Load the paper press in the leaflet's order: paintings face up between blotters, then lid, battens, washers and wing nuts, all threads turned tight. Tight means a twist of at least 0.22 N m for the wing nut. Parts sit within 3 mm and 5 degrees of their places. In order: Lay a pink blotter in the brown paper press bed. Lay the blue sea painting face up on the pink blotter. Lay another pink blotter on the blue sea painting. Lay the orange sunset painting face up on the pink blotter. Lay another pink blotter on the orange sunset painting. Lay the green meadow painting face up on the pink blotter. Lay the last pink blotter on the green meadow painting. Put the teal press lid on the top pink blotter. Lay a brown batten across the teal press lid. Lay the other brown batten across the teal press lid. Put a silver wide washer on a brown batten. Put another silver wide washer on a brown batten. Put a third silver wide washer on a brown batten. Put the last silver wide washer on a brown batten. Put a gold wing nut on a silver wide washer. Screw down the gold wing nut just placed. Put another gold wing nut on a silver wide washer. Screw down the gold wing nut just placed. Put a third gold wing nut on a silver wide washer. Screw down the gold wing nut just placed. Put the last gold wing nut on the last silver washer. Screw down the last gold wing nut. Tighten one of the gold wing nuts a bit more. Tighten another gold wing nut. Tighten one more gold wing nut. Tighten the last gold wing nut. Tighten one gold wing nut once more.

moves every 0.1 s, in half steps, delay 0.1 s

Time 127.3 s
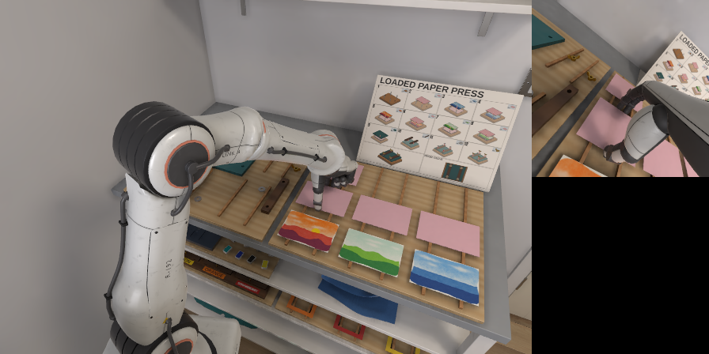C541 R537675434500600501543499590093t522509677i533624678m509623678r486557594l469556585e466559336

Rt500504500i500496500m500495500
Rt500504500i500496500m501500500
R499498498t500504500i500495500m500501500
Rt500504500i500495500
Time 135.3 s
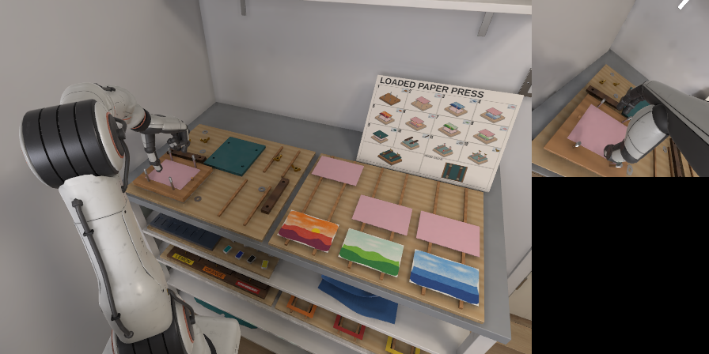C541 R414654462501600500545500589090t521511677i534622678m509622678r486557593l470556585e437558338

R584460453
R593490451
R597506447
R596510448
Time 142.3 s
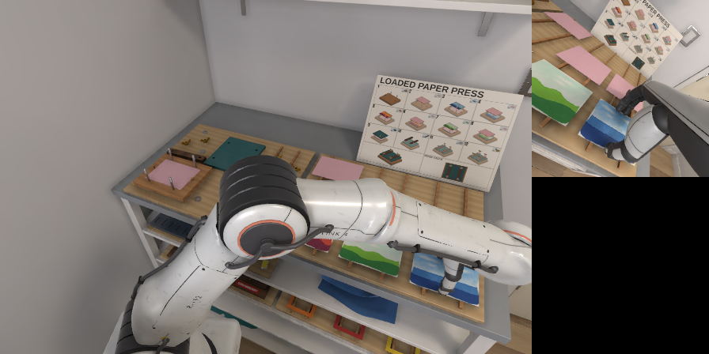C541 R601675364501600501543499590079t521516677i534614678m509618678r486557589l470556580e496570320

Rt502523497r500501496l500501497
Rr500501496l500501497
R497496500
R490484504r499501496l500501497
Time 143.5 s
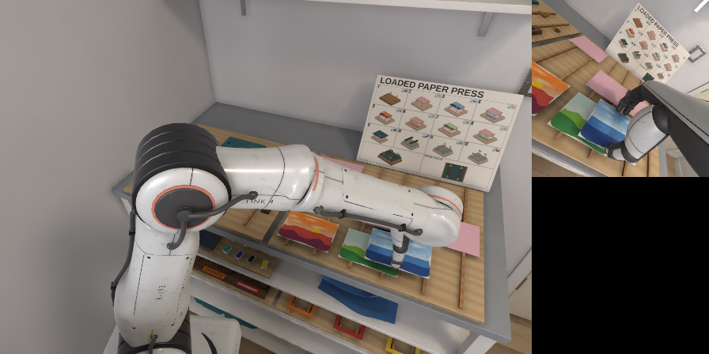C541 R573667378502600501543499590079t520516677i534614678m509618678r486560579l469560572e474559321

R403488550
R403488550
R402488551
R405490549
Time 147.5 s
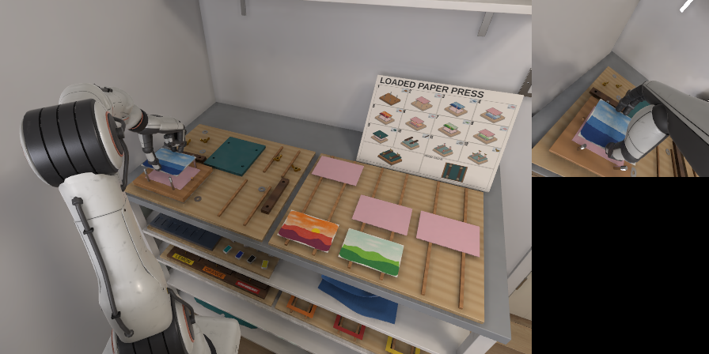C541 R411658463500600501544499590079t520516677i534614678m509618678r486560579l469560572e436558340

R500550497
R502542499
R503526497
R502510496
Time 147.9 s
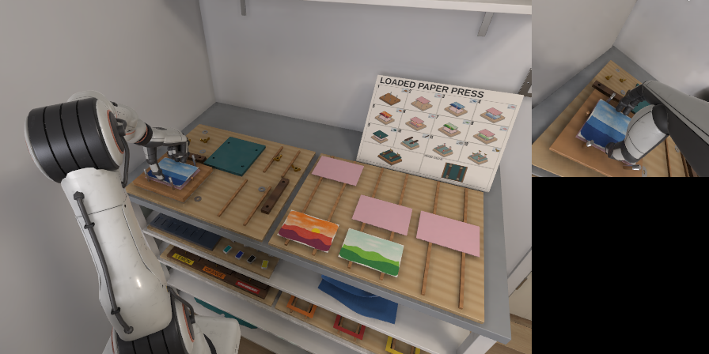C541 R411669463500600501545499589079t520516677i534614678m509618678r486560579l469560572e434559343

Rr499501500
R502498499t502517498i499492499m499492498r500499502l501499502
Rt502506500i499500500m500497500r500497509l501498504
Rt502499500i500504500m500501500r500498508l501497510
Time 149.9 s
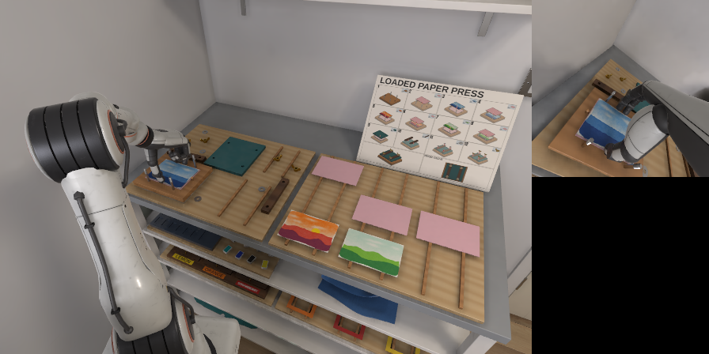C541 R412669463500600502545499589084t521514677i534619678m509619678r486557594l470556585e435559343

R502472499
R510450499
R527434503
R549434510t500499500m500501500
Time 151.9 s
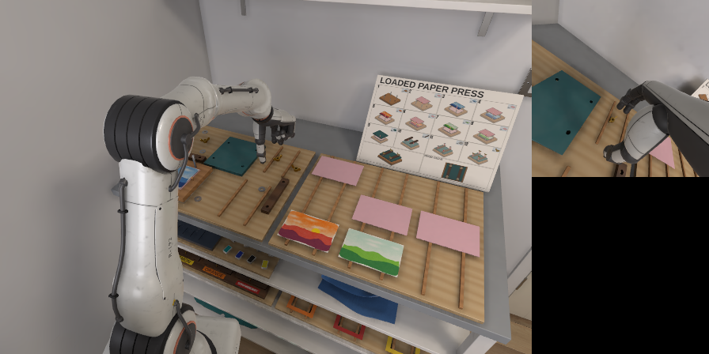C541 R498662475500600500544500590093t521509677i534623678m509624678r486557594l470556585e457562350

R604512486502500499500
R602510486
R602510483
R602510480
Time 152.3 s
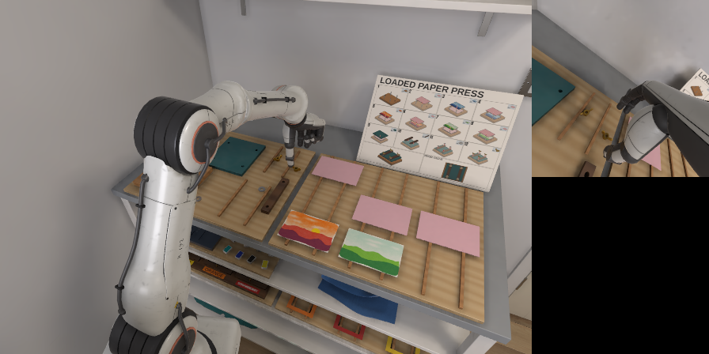C541 R521664473500600501543499590093t521509677i534623678m509624678r486557594l470556585e465565353

R601510478
R598510478500500497500
R588508479
R572506482
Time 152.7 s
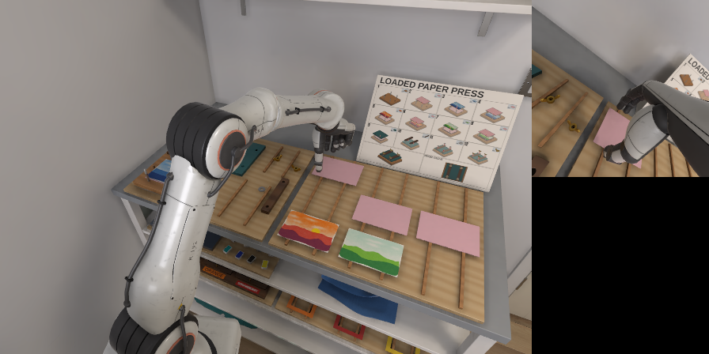C541 R543667468500600501543500590093t521509677i534623678m509624678r486557594l470556585e475570356

R552504487502500499500
R529502491
R512500495
hold
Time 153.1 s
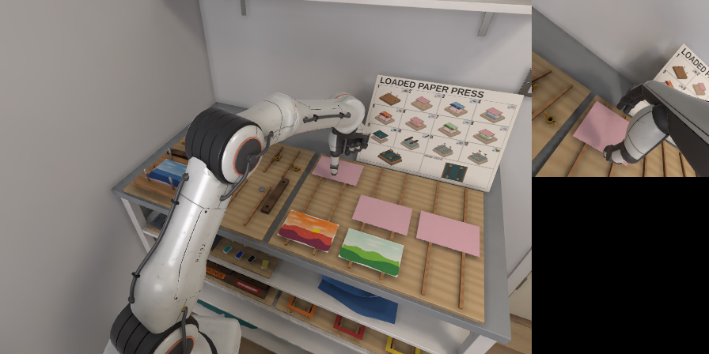C541 R553668466500600501543499590093t521509677i534623678m509624678r486557594l470556585e481573357

hold
hold
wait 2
R496496498
R493496498
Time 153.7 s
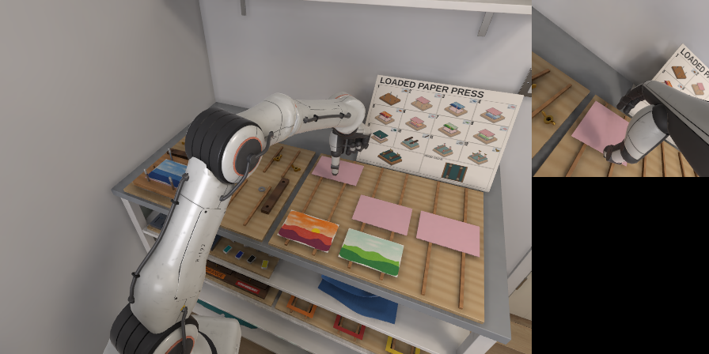C541 R554668466500600501543499590093t521509677i534623678m509624678r486557594l470556585e481573357

R496498498
hold
hold
R497508500
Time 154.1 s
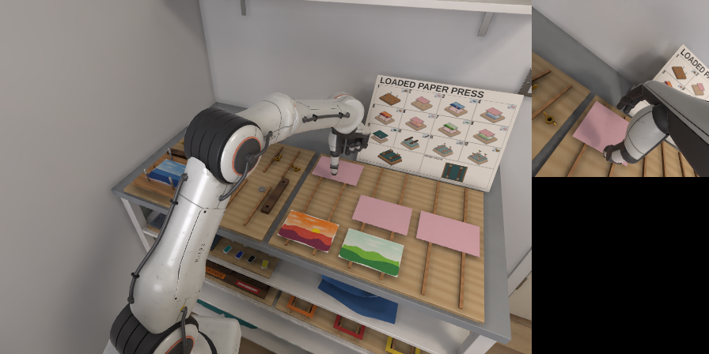C541 R553668466500600501543499590093t521509677i534623678m509624678r486557594l470556585e481573357

R497518500
R496524498
R497520497
R499516498
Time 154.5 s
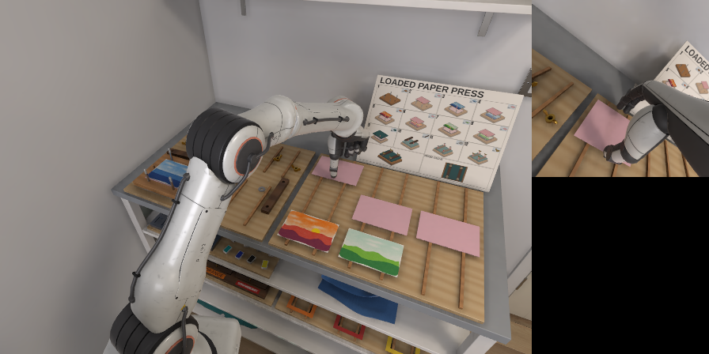C541 R553672466500600501543499590093t521509677i534623678m509624678r486557594l470556585e481574357

R499514498
R499508498
hold
hold
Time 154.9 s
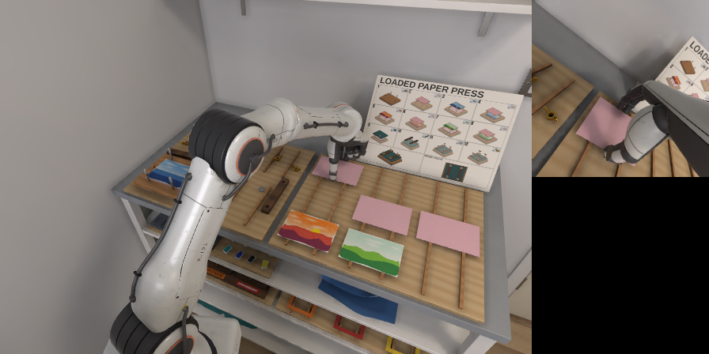C541 R553675466500600501543499590093t521509677i534623678m509624678r486557594l470556585e482574358

Rt500502500i500498500m500497500
Rt500505500i500496500m500495500
Ri500496500m500495500
Ri500496500m500499500
Rt500504500i500495500
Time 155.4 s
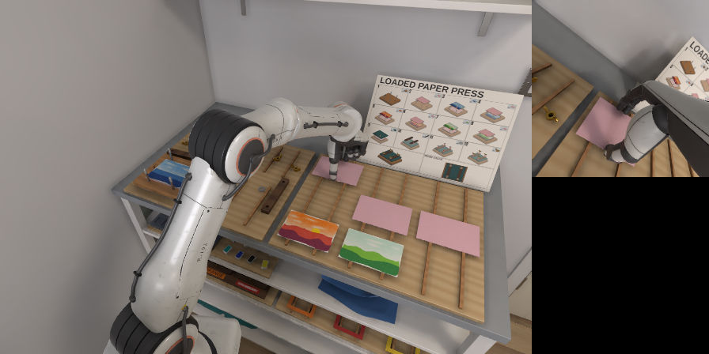C541 R553675467500600501543499590087t521512677i534619678m509621678r486557594l470556585e482575358

R499498498500500500500t500504500i500495500
Rt500505500i500500499
Rt501500500i500500499
Rt501508500i500496500m500496500r500501498l501500499
Rt501517499i499491500m500491499r500500496l501500496
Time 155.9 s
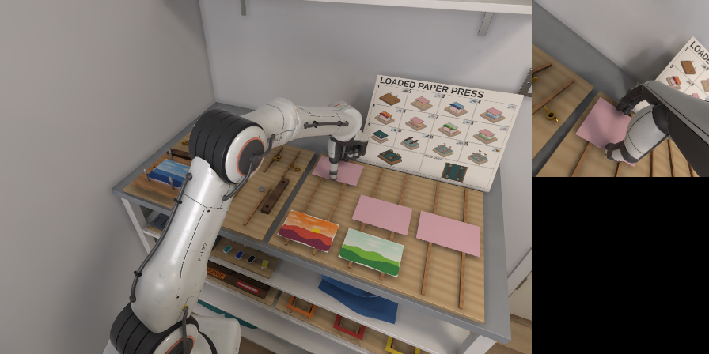C541 R553675466500600501543499590084t521514677i534617677m509621678r486557594l470556585e482575358

Rt501524498i499488500m499488498r500500496
Rr500500496l501501496
Rr500500496l501501496
Rr500501496
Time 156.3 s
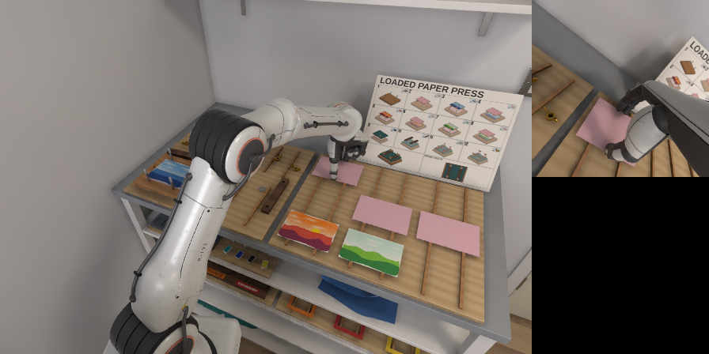C541 R553675467500600501543499590083t520514677i534616678m509620678r486557588l470557580e482575358

Rr500501496l500501497
R497496497r499501496l500501497
R490482498
R476468497r499501497l500501497
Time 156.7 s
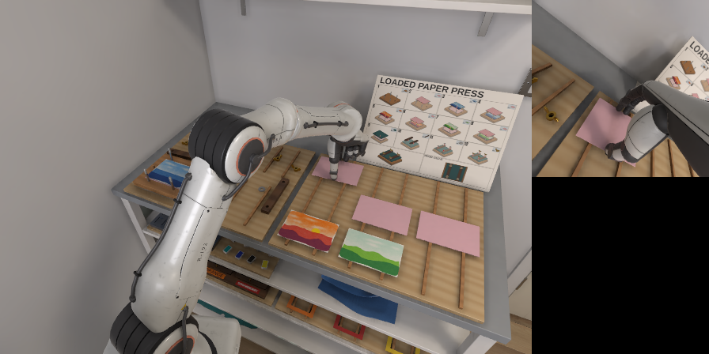C541 R553675466500600501543499590083t520514677i534616678m509620678r486558583l470558575e482574358

R445462498
R415468497
R397472497r500502499l500501499
R391476497
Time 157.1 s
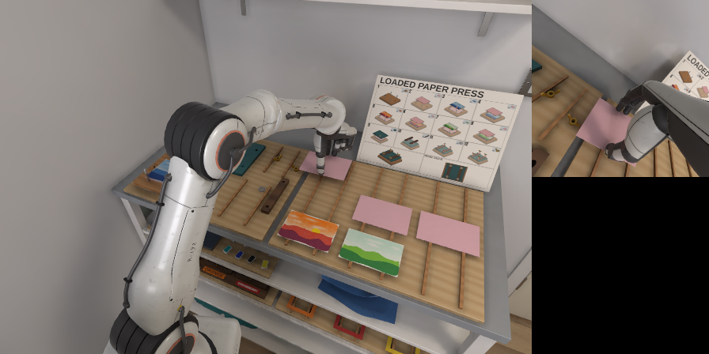C541 R539668466501600501543499590083t519514677i534616678m509620678r486558581l469559573e475569354

R391478497
R390478495r500502499
R391478497
R390480495
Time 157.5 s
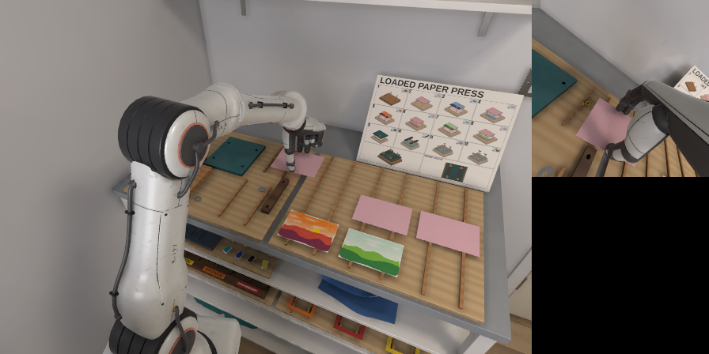C541 R515663465501600502543498590083t519514677i534616678m509620678r486561580l469560573e463562347

R391480497
R390478495
R391478497
R391478497
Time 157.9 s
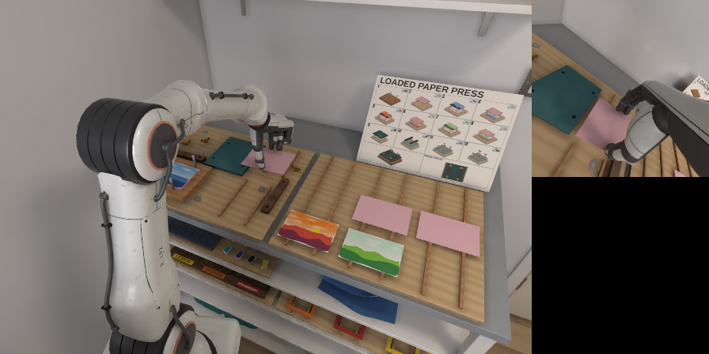C541 R491659465501600501543498590083t519514677i534616678m509620678r486561580l469560572e454558340

R391478497
R391480497
R391480497
R390480495
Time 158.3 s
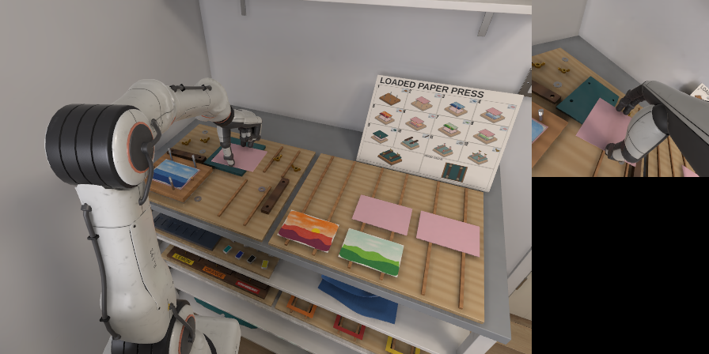C541 R467654464501600501543498590083t519514677i534616678m509620678r486561580l469560572e448556334

R393478496498500501500
R391478497
R392478498
R394480497
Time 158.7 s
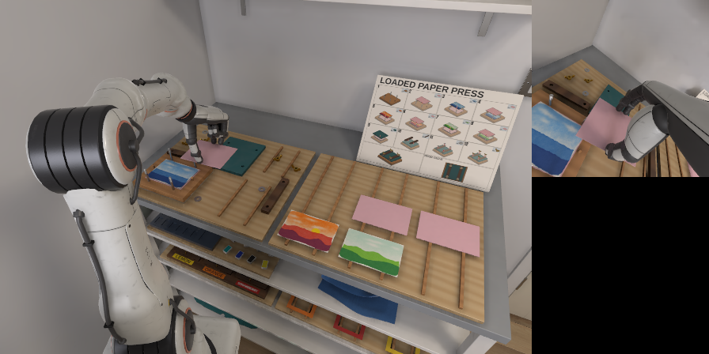C541 R443650463502600501544498590083t519514677i534616678m509620678r486561580l469560572e444556332

R391484497
R395490496
R410512497
R429532498
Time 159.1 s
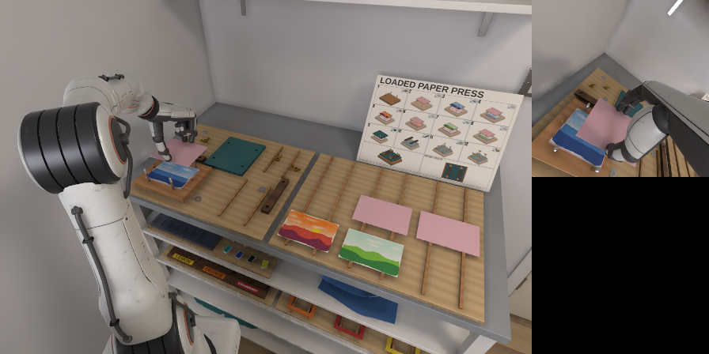C541 R419647463502600501544498590083t519514677i534616678m509620678r486561580l469560572e440556334

R456540498
R483532499
R500518497
hold
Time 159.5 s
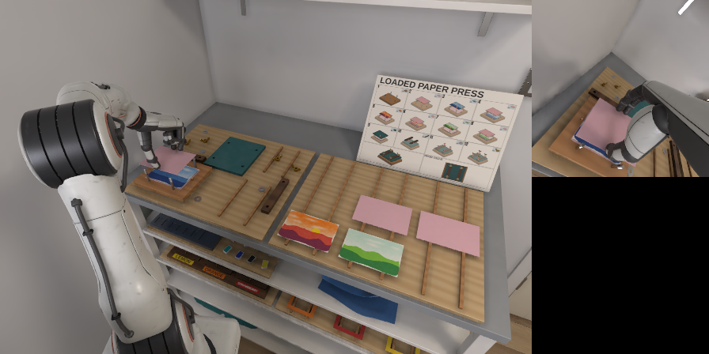C541 R411655463502600501544499590083t519514677i534616678m509620678r486561580l469560572e436558339

hold
R502498499
R502502499
R503516500
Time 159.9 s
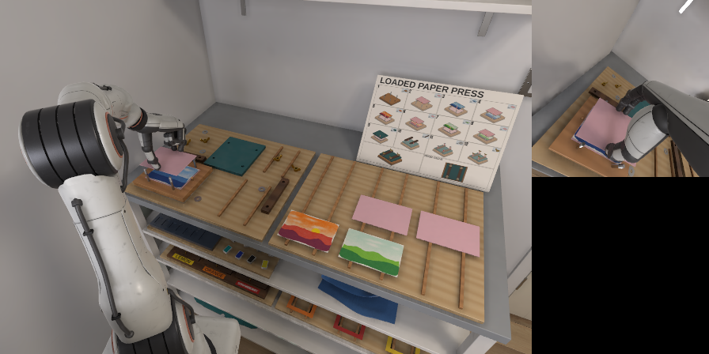C541 R411656463501600501544499590083t519514677i534616678m509620678r486561580l469560572e436558339

R504534499501502502500
R504548499
R503550497
R502538499
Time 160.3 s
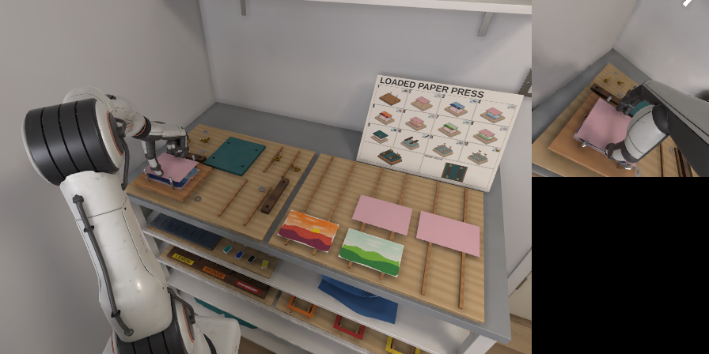C541 R411664463500600501544499590083t519514677i534616678m509620678r486561580l469560572e435558341

R500524497500500500500
R500512497
Ri499489499m500489498
Rt503517499i499493500m500492499r500499502l501499502
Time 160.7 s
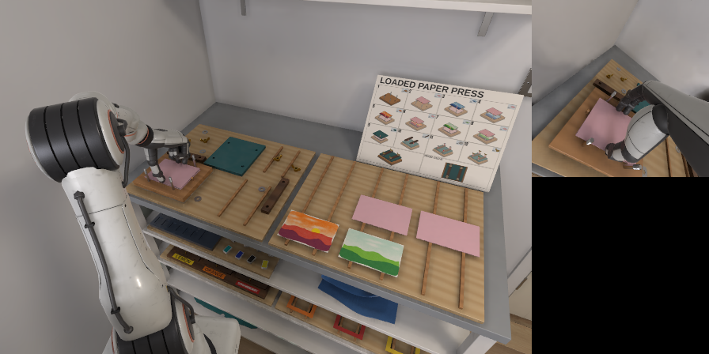C541 R411669463500600501544499590083t519514677i534616678m509620678r486561580l469560572e434559343

Rt502506500i500501500m500498500r500496505l502496505
Rt502498500i500505500m500501500r500497508l501498507
Rt501496500i500506500m500502500l500499505
Rt500495500r500499504l500499503
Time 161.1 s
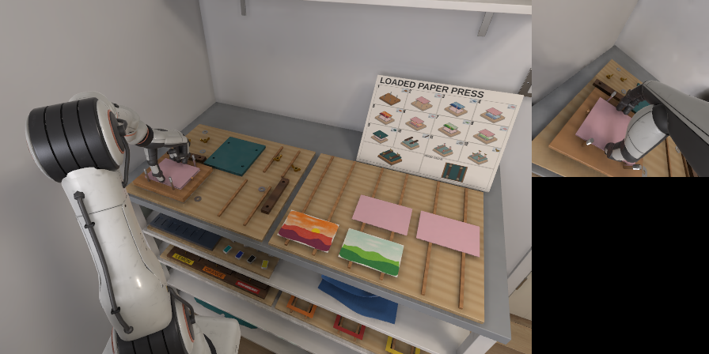C541 R411669463500600501544499590085t521514677i534619678m509621678r486558587l470557579e435559343

Rt500497500r500500503l500500502
R503498497t500499500r500500503l500500502
Rr500500503l500500502
Rr500500503l500500502
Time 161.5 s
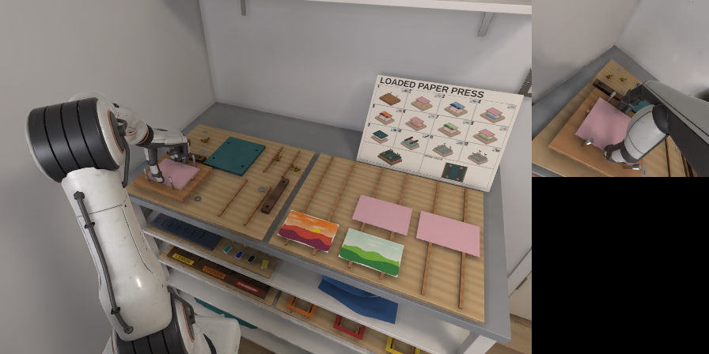C541 R411669463500600501544499590091t521510677i534622679m509622678r486557591l469556582e435559343

Rr500500503l501500502
hold
Rl501499501
R503498497
R504498499
hold
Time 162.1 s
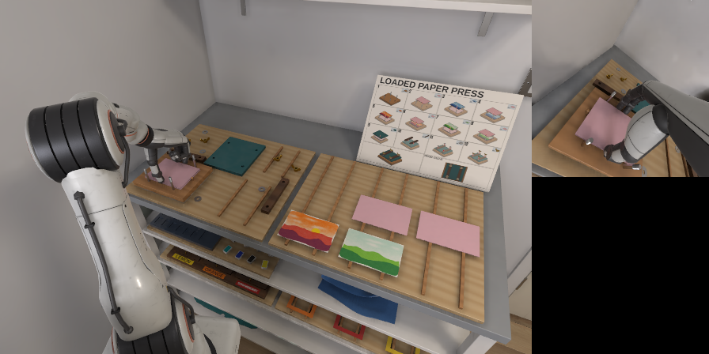C541 R412669463500600501544499590091t521510677i534622679m509622678r486557594l470556584e435559343

hold
hold
R503478497t500499500i500501500m500501500
R503456497
R508430493
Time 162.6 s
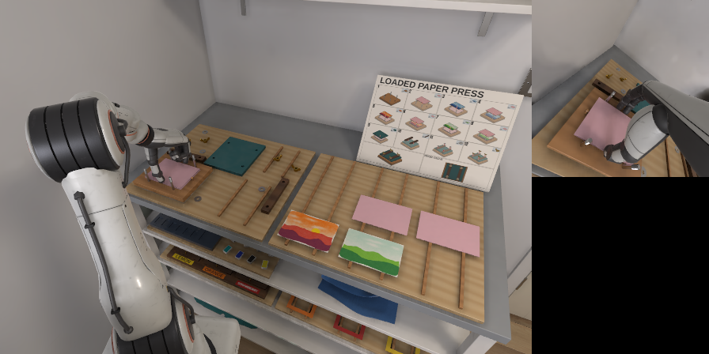C541 R412668463501600501544499590091t521510677i534623679m509623678r486557594l470555584e435559343

R518420487t500501500i500499500m500499500
R541420477t500503500i500500499m500498500r500500499
R565436465t501510500i500497500m500495499r500500497l500500498
R581468453t500501500i500501500m500499500r499500500l500500501
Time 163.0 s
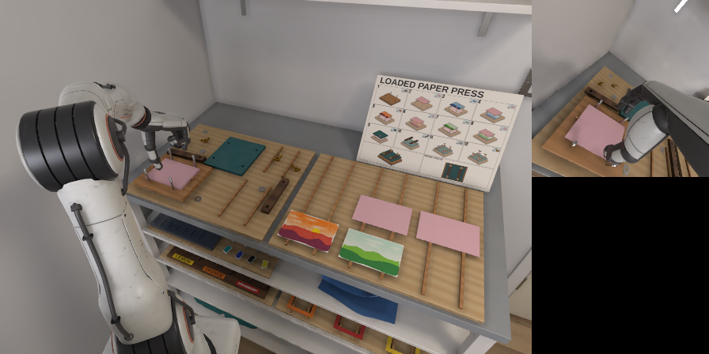C541 R416651461501600501544499590090t521511677i534622678m509622678r486557594l470555584e439556334

R588496449i500499500m500501500l500500501
R592514447r500500501
R592518447
R592520447
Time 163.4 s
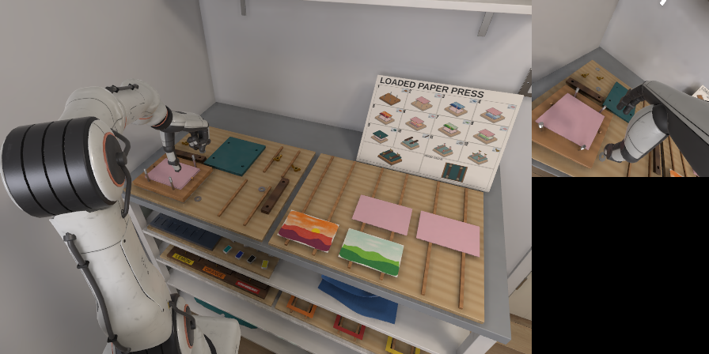C541 R435649450500600501544499590088t521512677i534621678m509621678r486557594l470555585e444554320

R593520448
R590518448499500498500
R590518448
R588518449
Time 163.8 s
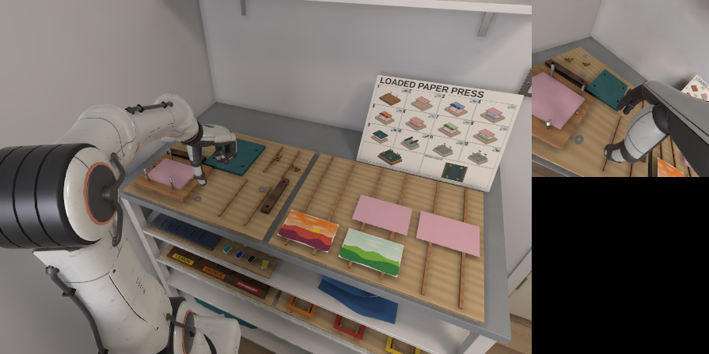C541 R455653439499600501544499590088t521512677i534621678m509621678r486557594l470555585e446554309

R590518448
R591518449500500497500
R591518449
R590520448
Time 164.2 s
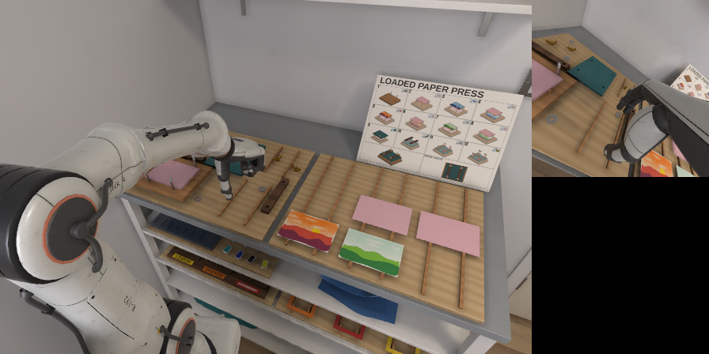C541 R475658428500600501543499590088t521512677i534621678m509621678r486557594l470555585e442555302

R590518448
R590518448
R591518449
R593522448
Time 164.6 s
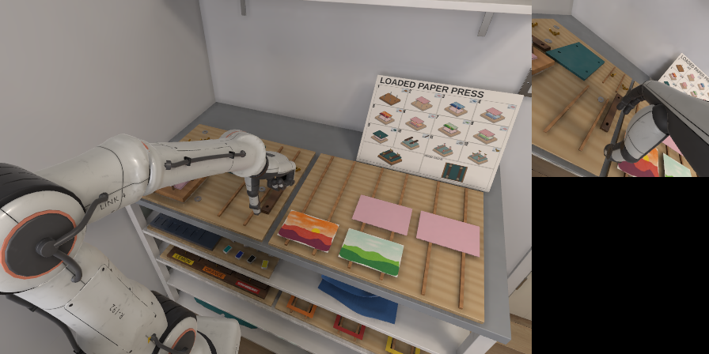C541 R495662417500600502543499590088t521512677i534621678m509621678r486557594l470555585e439555302

R590520448
R580518454
R572516458
R553512470
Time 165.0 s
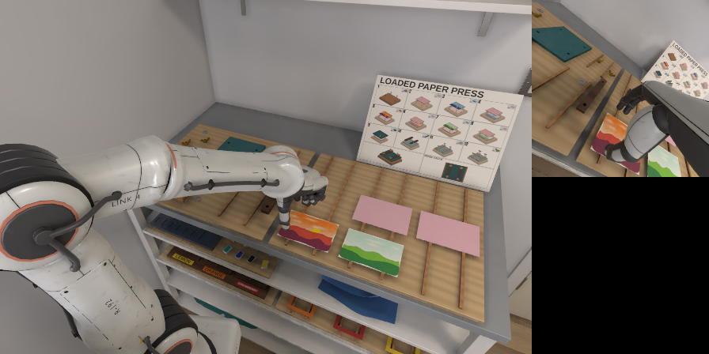C541 R514666406500600502543498590088t521512677i534621678m509621678r486557594l470555585e440554308

R534506481
R513504491t500499500
R503500497499498498500
hold
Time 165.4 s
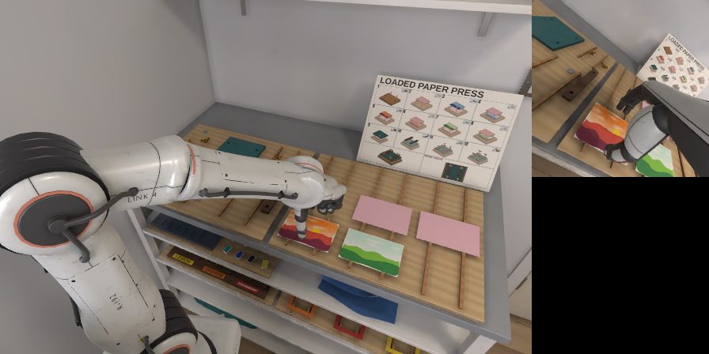C541 R522668402500600502543499590088t521512677i534621678m509621678r486557594l470555585e443554312

R500500500
hold
hold
R500510500
R497520500
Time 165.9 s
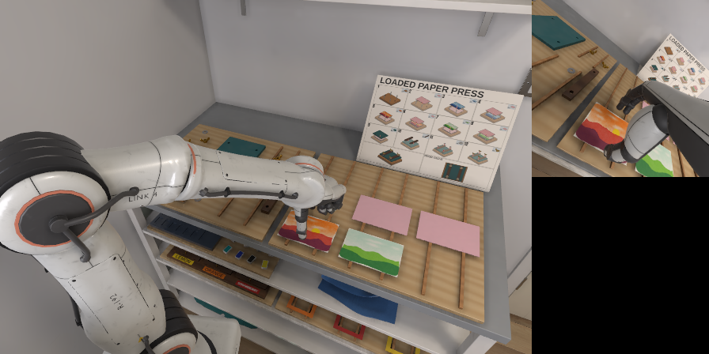C541 R523668402500600501542499591089t521511677i534621678m509621678r486557594l470555585e443554312

R497524500
R500522500
R500518500
R500516500
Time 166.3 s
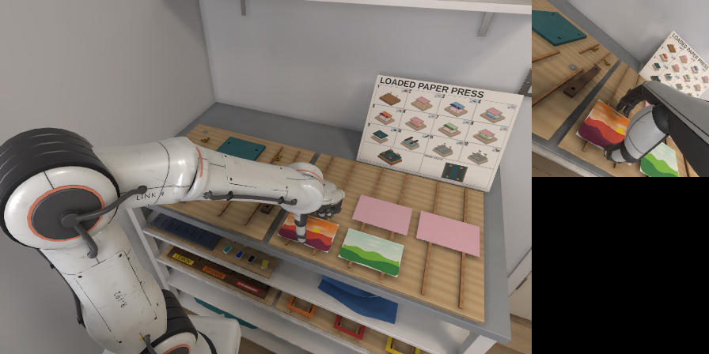C541 R522673402500600501542499591089t521511677i534621678m509621678r486557594l470555585e445554314

R499510498499500498500
hold
hold
R500500500
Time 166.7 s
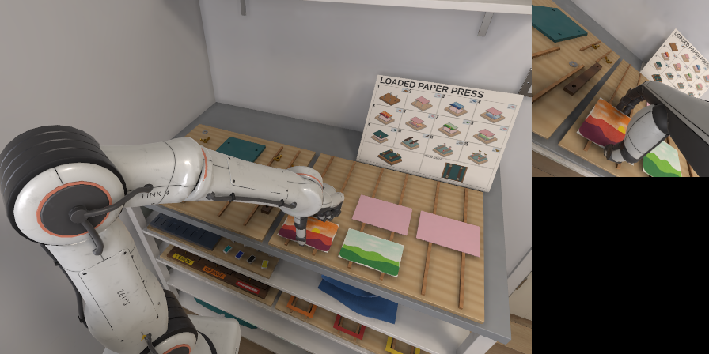C541 R522675402501600500542499591088t521511677i534621678m509621678r486557594l470555585e446554314

Rt500502500i500497500m500497500
Rt500504500i500495500m500495500
Ri500495500m500495500
Rt500504500i500495500m500495500
R499500498t500504500i500495500m500499500
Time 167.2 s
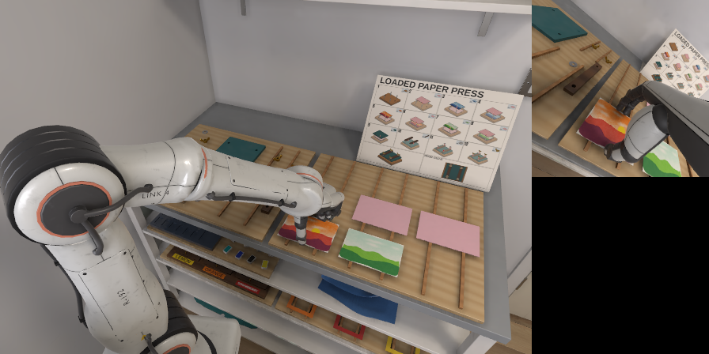C541 R522675402501600500542499591083t521513677i534617678m509618678r486557594l470555585e446554314

Rt500504500i500495500
Rt500500499i500499500m500499500
Rt500508500i500496500m500495499r500500498l501500498
Rt501517499i499491499m500491498r500500496l501500496
Rt501524498i499488499m500488498r500500496
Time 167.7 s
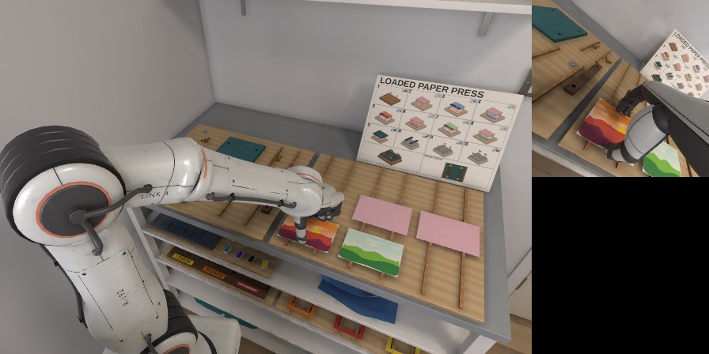C541 R522675402501600500542499591080t521515676i534614678m509618678r486557593l470555584e446554314

Rr500500496l501501496
Rr500500496l501501496
Rr500501496
Rr500501496l500501497
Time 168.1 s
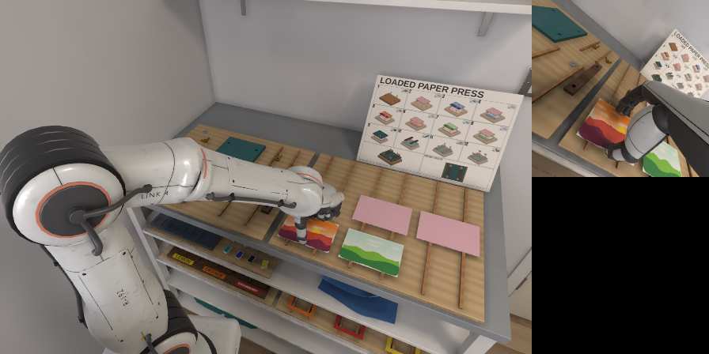C541 R522675402501600500543499590079t520515677i534613678m509617678r486557587l470556579e446554314

Rr499501496l500501497
R498496501
R493484504r499501497l500501497
R482468510
